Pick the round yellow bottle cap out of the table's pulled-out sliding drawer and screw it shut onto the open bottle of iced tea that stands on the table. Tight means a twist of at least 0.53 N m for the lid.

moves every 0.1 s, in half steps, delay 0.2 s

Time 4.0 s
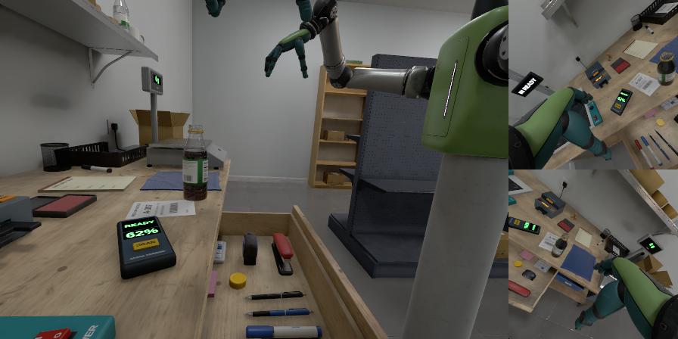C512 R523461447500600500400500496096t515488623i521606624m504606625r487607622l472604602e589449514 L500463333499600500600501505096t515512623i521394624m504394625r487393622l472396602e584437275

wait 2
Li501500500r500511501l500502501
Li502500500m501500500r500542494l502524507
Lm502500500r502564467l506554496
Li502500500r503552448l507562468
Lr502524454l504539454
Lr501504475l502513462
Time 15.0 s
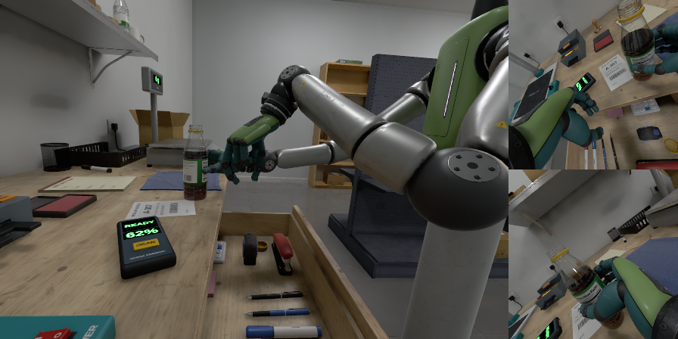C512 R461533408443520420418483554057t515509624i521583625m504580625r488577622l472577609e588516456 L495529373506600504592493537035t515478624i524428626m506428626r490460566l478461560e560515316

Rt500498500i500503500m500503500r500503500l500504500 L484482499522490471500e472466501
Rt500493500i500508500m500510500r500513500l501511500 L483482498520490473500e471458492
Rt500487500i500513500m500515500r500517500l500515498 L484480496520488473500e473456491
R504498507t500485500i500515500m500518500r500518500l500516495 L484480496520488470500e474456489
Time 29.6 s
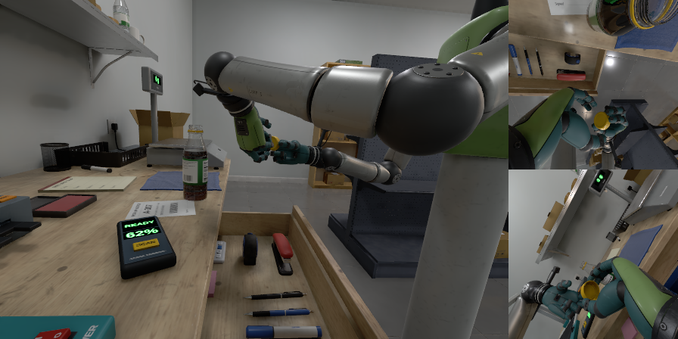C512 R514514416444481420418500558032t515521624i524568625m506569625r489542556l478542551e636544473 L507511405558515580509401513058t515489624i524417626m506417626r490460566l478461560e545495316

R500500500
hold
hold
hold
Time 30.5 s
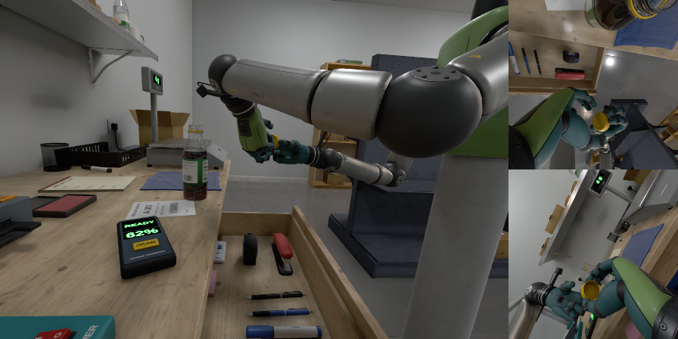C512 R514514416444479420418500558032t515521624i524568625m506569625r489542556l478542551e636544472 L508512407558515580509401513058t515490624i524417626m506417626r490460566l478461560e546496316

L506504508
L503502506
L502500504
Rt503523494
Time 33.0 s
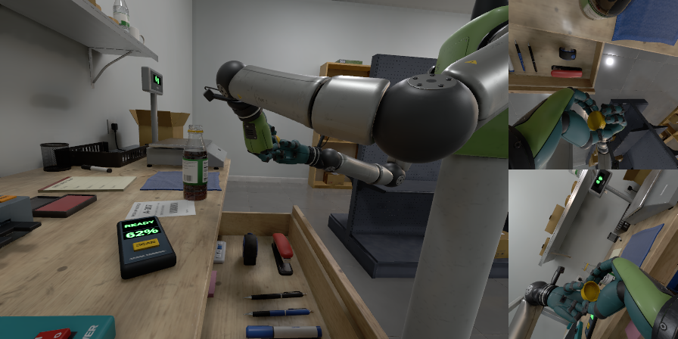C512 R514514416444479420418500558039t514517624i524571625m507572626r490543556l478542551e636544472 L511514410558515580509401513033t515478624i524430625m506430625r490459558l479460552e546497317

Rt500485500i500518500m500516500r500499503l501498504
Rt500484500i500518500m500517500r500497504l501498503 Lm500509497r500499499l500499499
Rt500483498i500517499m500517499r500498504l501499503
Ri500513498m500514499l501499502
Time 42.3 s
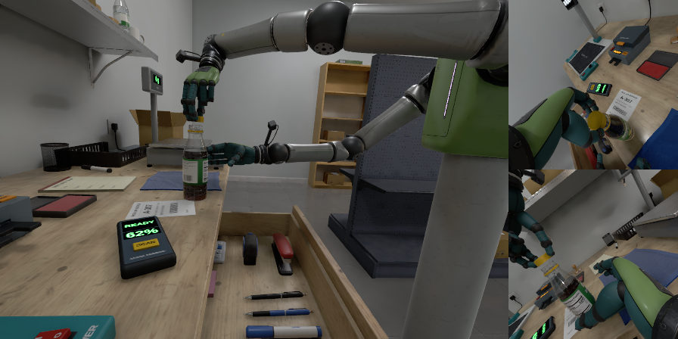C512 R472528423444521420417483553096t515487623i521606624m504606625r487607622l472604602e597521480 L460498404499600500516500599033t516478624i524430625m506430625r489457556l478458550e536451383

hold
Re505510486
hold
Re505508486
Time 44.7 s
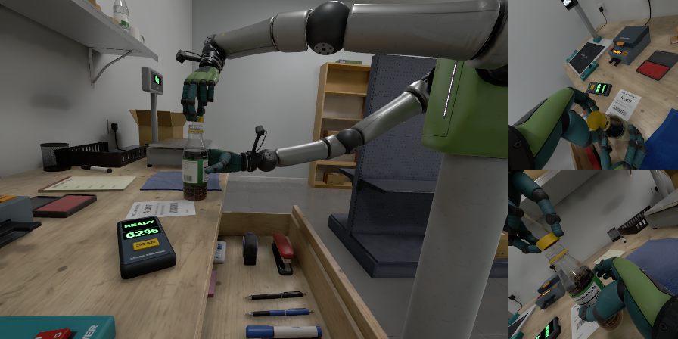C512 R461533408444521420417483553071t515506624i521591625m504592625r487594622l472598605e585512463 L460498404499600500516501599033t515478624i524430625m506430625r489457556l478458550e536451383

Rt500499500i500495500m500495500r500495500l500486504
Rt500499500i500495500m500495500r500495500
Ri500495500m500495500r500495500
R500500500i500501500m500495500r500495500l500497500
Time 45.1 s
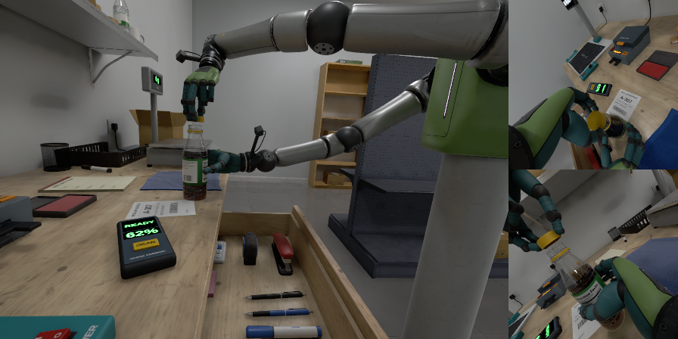C512 R461533408444521420417483553065t515507624i521587625m504587625r488589622l472586609e585512463 L460498404499600500516500599033t515478624i524430625m506430625r489457556l478458550e536451383

Ri500501500m500495500r500495500l500497500 L500500500
Rm500495500r500495500
Rt500505500i500497500m500499500r500495500
Rt500514500i500493500m500498500r500497500
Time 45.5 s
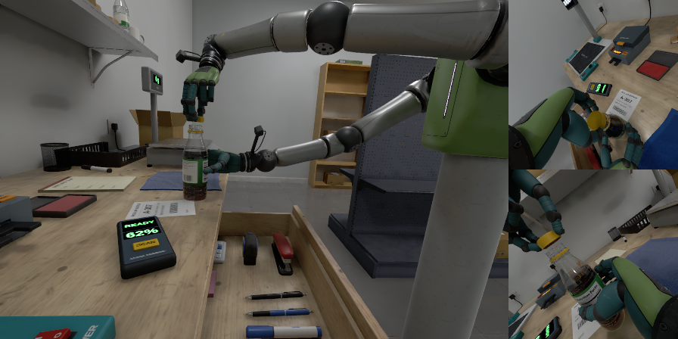C512 R461533408444521420417483553063t515506624i521586625m504582625r488582622l472581610e585512463 L460498404499600500516500599033t515478624i524430625m506430625r489457556l478458550e536451383

Rt501522498i500489499m500496499
Rt501522498i500488500m500494499
Rt501522497i500486499m500491498r500497500l500499500
Rt501522497i500486499m500490498r500496500l500498500
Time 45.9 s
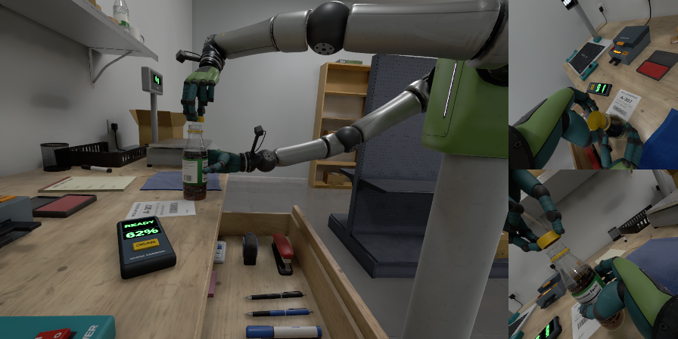C512 R461533408444521420417483553058t516510624i521585625m504582625r488579622l472580610e585512463 L460498404499600500516500599033t515478624i524430625m506430625r489457556l478458550e536451383

L499502499
Ri500486499m500492499r500496499 L498504493
L500508492
L500508494
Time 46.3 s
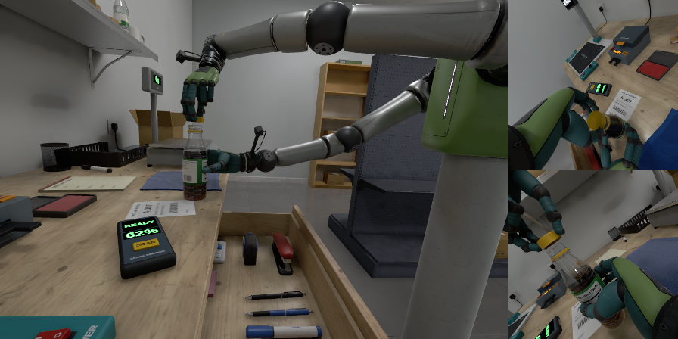C512 R461533408444521420417483553054t515511624i521582625m504580625r488577622l472579610e585512463 L460499404499600500516501599033t515478624i524430625m506430625r489457556l478458550e536451382

L500510500t502480495
L500508500
L500506500
L500506500
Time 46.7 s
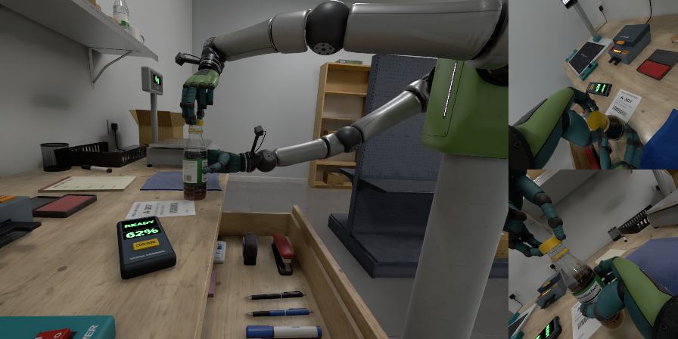C512 R461533408444521420417483553054t515511624i521582625m504579625r487576621l472578610e585512463 L460501403499600500516500599033t515478624i524430625m506430625r489457556l478458550e535452381

L499508501
L500508500
hold
L500502500
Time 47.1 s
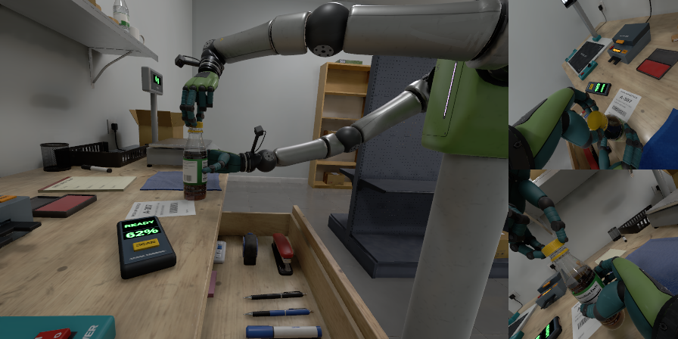C512 R461533408444521420417483553054t515512624i521582625m504579625r487576621l472578610e585512463 L459502403499600500516500599033t515478624i524430625m506430625r489457556l478458550e535453381

hold
hold
hold
L500500500501508499500
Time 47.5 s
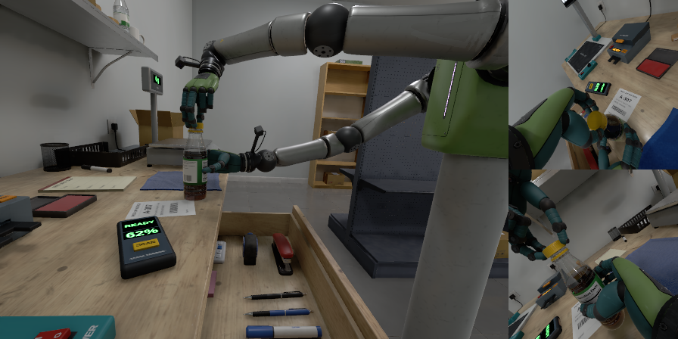C512 R461533408444521420417483553054t515511624i521582625m504579625r487576621l472578610e585512463 L459503403499600500516500599033t515478624i524430625m506430625r489457556l478458550e535453381

L499502499500528497500
L499504499500554497500
L500506500501576499500
L500506500501588499500
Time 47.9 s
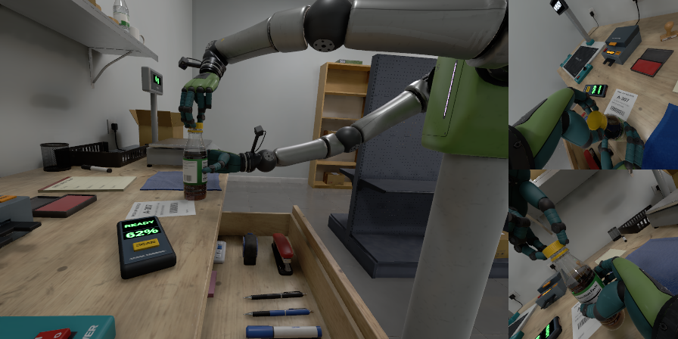C512 R461533408444521420417483553054t515511624i521582625m504579625r487576621l472578610e585512463 L459503403500600499530500595033t515478624i524430625m506430625r489457556l478458550e534451376

L500504500501592499500
L500504500501592499500
L500504500501592499500
L500506500501594499500
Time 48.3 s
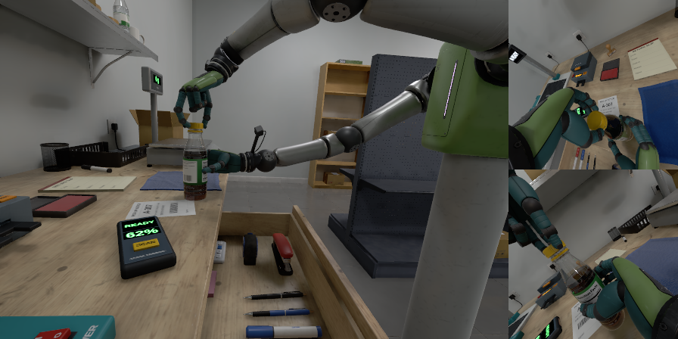C512 R461533408444521420417483553054t515511624i521582625m504579625r487576621l472578610e585512462 L459503403501600500582500557033t516478624i524430625m506430625r489457556l478458550e531447353

L500506500503594500500
L501506501501592499500
L501506501501592499500
L501506501503592497500
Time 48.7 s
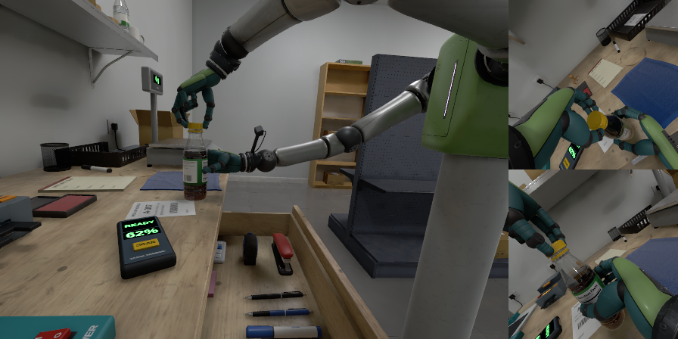C512 R461533408444521420417483553054t515511624i521582625m504579625r487576621l472578610e585512462 L460503404501600500599499490033t516478624i524430625m506430625r489457556l478458550e532449333

L500506500501592499500
L500506500501592499500
L500506500501594499500
L499506499503594497500
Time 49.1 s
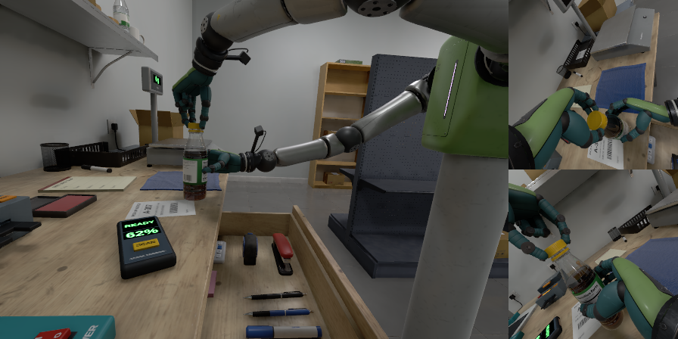C512 R461533408444521420417483553054t515511624i521582625m504579625r487576621l472578610e585512463 L460503404500600499570499429033t516478624i524430625m506430625r489457556l478458550e534455326

L500508500503596497500
L501506501501588499500
L501506501501570499500
L501506501501552499500
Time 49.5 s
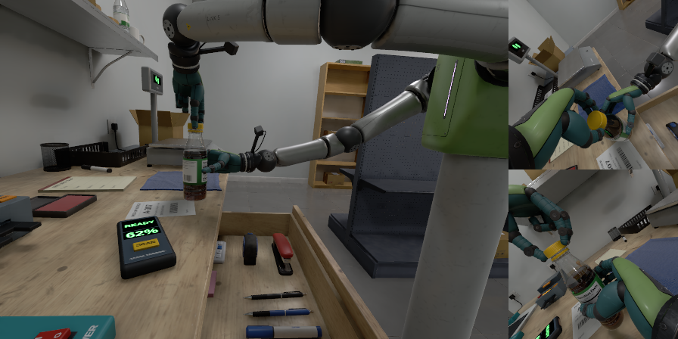C512 R461533408444521420417483553054t516511624i521582625m504579625r487576621l472578610e585512462 L460503403500600499508499400033t516478624i524430625m506430625r489457556l478458550e531462337

L503506503501526499500
hold
hold
Lt499480495m500509497
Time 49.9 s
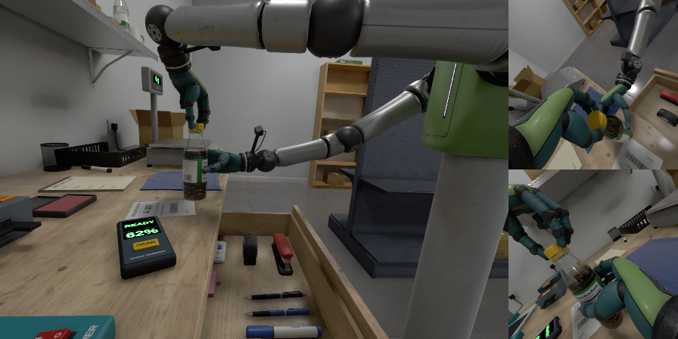C512 R461533408444521420417483553054t516511624i521582625m504579625r487576621l472578610e585512462 L460504404500600500478500402033t516478624i524430625m506430625r489457556l478458550e530460356

L500500500500500500500
hold
hold
hold
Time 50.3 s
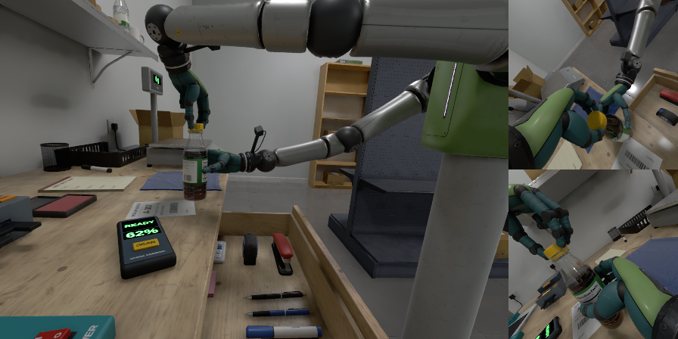C512 R461533408444521420417483553054t516511624i521582625m504579625r487576621l472578610e585512463 L460503403499600500478500402033t515478624i524430625m506430625r489457556l478458550e530460356

hold
Rt501531494i499483498m501491498r500497500 L501504501499496499500t500490498i499504499m500505498
Rt502535492i499481497m501490497 L501506501500492497500t501500500i500500501m500501500
Rt502537491i499479496m500487497l500498500 L500506500500492497500t500501500i500499500m500499500
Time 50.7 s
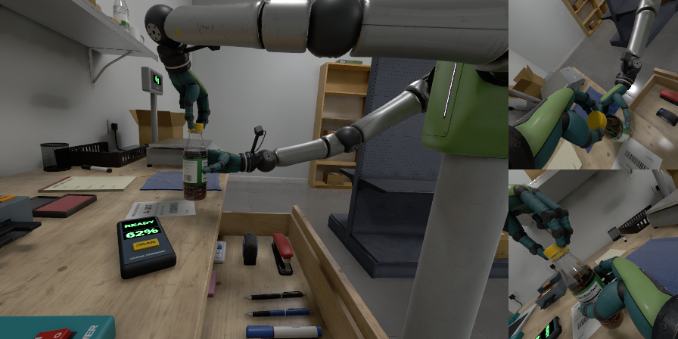C512 R461533408444521420417483553054t516511624i521582625m504579625r487576621l472578610e585512463 L460504403500600500478500402033t515478624i524430625m506430625r489457556l478458550e530460356

Ri499478496r501496500l500497500 L500506500500494500500t500501500i500498500m500498500
L499506501500490500500t500501500i500497500m500497500
Rr501496500 L499502499500480500500t500502500i500497500m500497500
L499500499499458501500t501507500i500493500m500493500r500502503l500501503
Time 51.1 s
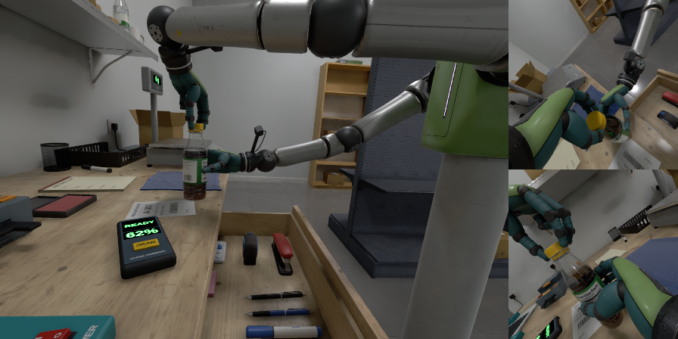C512 R461533408444521420417483553052t515513624i520581625m504578625r488575622l472576610e585512463 L460504404500600500484500401038t514481624i524429625m506428625r489457556l478458550e530461353

L500500500499438501500t501506500r500501503
Rr500495499 L500500500500424500500t500504500i500495500r500502506l501502506e514496406
L501500501500418500500l501501503
L501500501500416500500
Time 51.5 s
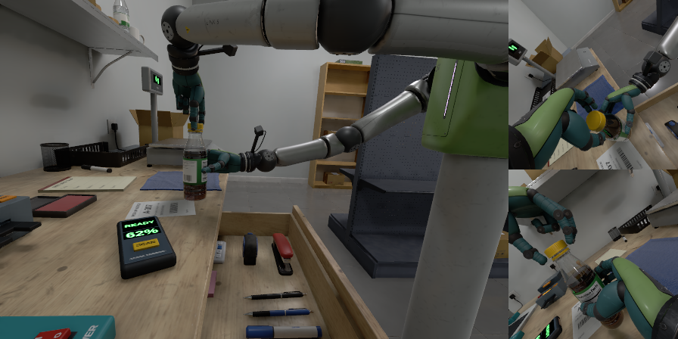C512 R461533408444521420417483553051t516513624i520581625m504578625r488575622l472576610e585512463 L460504404501600499528499404051t515487624i524422625m506421625r490458560l478460554e532462334

L500500500501416501500i500499500r500500502l500500502
L497500500501416501500r500500502
L499500501500416500500
L499498501499414501500r500500502l501500502e495468523
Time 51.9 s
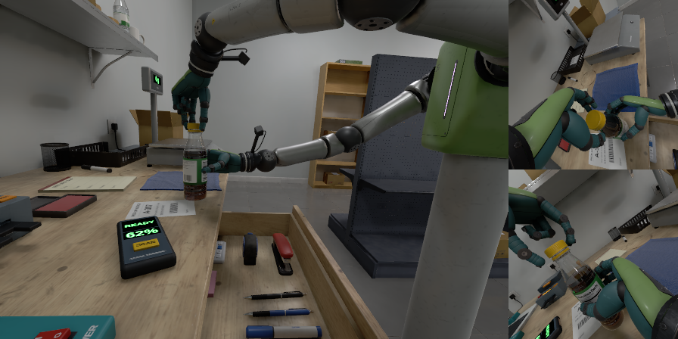C512 R461533408444521420417483553051t516513624i520581625m504578625r488574622l472576610e585512463 L460504403501600500574499432052t515487624i524421625m506420625r490459563l478460557e534459326

L499498499499412501500e491470538
L499498499499414501500e489480550
L499500499500424500500r500501501e489488555
L497500500500440500500
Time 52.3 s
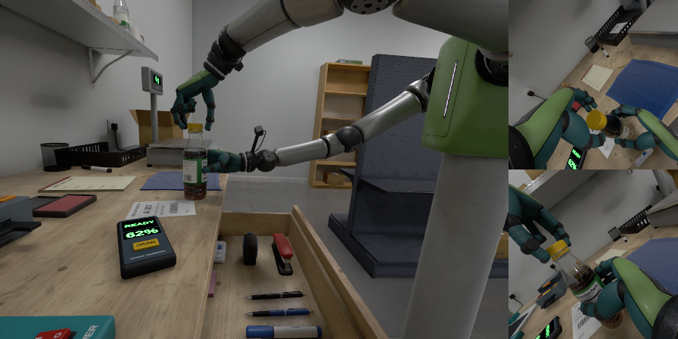C512 R461533408444521420417483553051t516513624i520581625m504578625r488574622l472576610e585512463 L460504403500600500600500490052t515487624i524420625m506420625r490459565l479461559e533453330

Rt501536490 L500500500499460499500
L501500501499478499500
L500500500500490500500
hold
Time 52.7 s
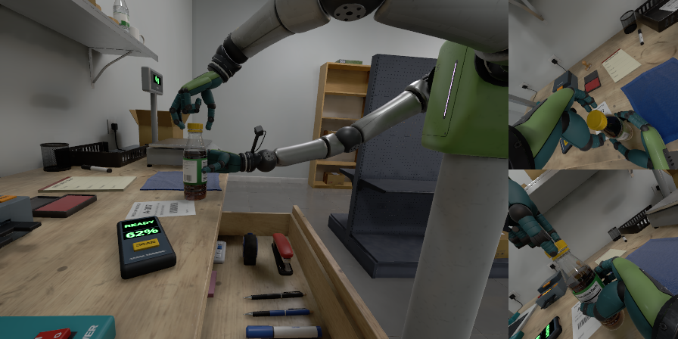C512 R461533408444521420417483553051t516513624i520581625m504578625r488574622l472576610e585512463 L459504403501600500595499531052t515487624i524420625m506420625r490460566l479460559e531451340

hold
hold
hold
L500500500500502500500t500496500i500504500m500503500
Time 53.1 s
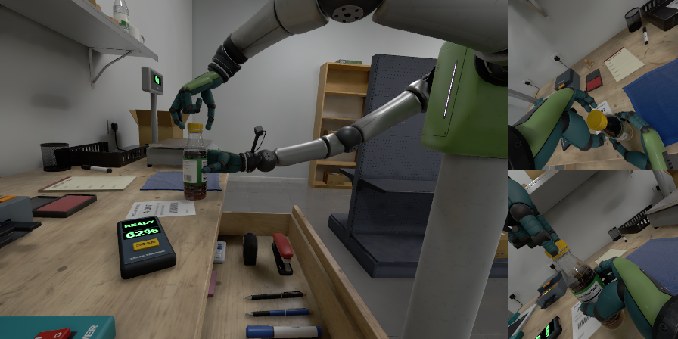C512 R461533408444521420417483553051t516513624i520581625m504578625r488574622l472576610e585512463 L459504403501600500595499532052t515487624i524420625m506420625r490460566l479460559e531451341

L499496501499506501500t500490500i500509500m500509500
L499494501499508501500t500488500i500512500m500511500
L499496501500506500500t500489500i500512500m500511500
Rt500536491i500479496m501488497 L497500500500506500500t500502500i500506500m500511500
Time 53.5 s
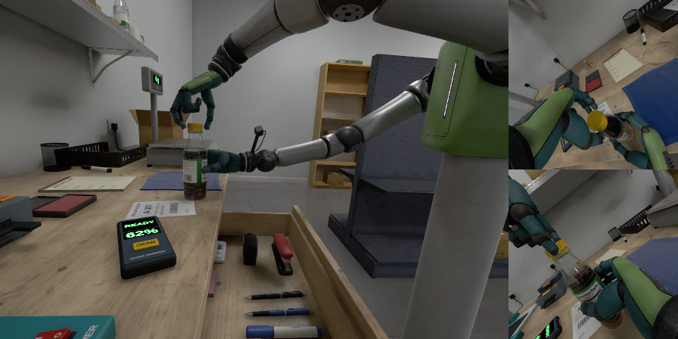C512 R461533408444521420417483553051t516513624i520581625m504578625r488574622l472576610e585512463 L459503404500600500596500528037t515480624i524428625m506428625r490460566l479460559e531451340

L500502500500510500500t501491498i499503499m500502499r500500499
L501506501500520500500t502475493i498508497m500506497r500500497l500500498
L500510500500546497500t503461487i498513496m500510495
L499510499500568497500i498515495m500513494r500500497l501500497
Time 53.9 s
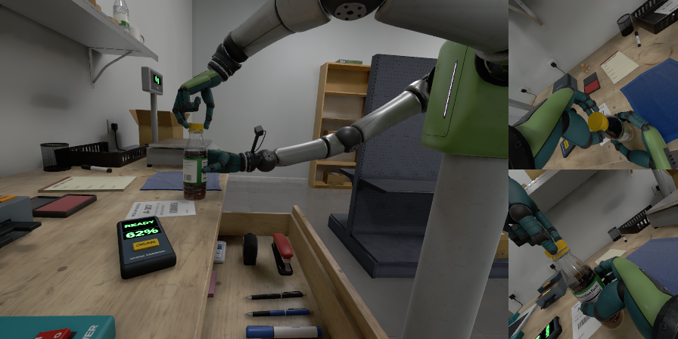C512 R461533408444521420417483553051t515513624i520581625m504578625r488574622l472576610e585512463 L459504404500600499598500520034t516479624i524430625m506431625r490460565l479460559e531451338

L501508499501578499500t502465487i498518495m500516494r500500497
L500508500501578499500l501499498
L500510500501580499500r500500497l500500498
L500510500501578499500l500500498
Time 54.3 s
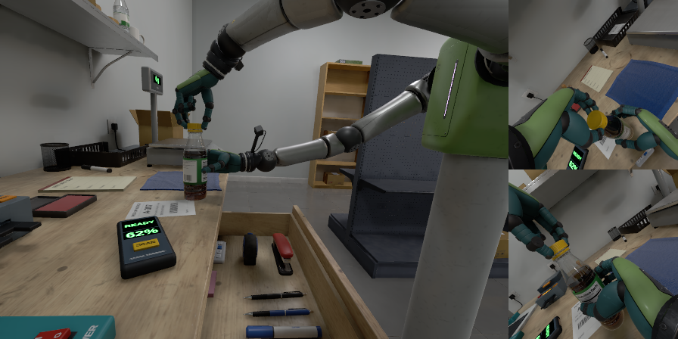C512 R461533408444521420417483553051t516513624i520581625m504578625r488574622l472576610e585512462 L459504404500600499596500472032t516477624i524430625m506431624r490460562l479460556e533454330

L500508500501574499500r500499497l500500498
L499510499501568499500
L500510500501558499500r500499498l500499498
L501508501500548500500
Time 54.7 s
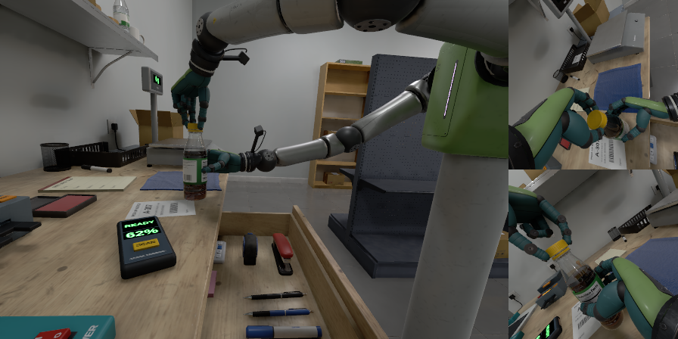C512 R461533408444521420417483553051t516513624i520581625m504578625r488574622l472576610e585512462 L459504404500600499566500425032t516477624i524430625m506431624r490460559l479460553e534459326

L501510501500542500500t497466488m500515495r500499498l500499498
L500510500500534497500
L501510501500528497500t493466487m500513495r500499499l500499499
L501510501500520500500
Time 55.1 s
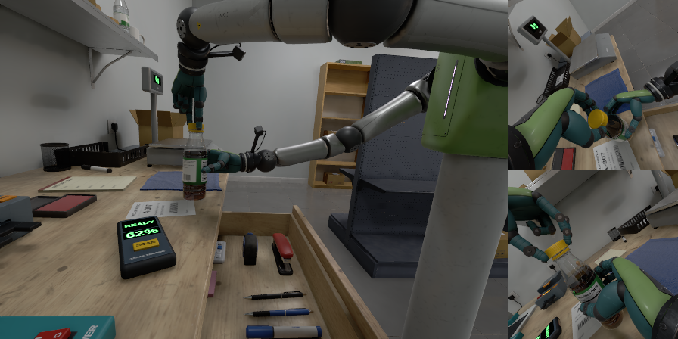C512 R461533408444521420418483554051t516513624i521580625m504577625r488574622l472576610e585512462 L459504404500600500536500407031t522477624i523429625m505433624r490459557l478459551e532463332

L503510500500514500500t490466487r500498499
L503510500499510499500
L501510501499510499500t489466487
L501510501499510499500
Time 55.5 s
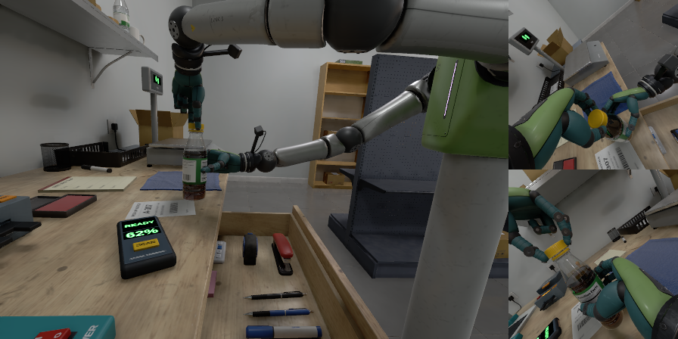C512 R461533408443521420418483554051t516512624i521580625m504577625r488574621l472576610e585512462 L459504404500600500527500404031t523477624i523429625m505433624r490457556l478458551e532464334

L501510501499510499500t487466487
L501508501499510499500
L503510500499510499500
Rt499537491i500480497r500497500 L503510500500508500500t486466487
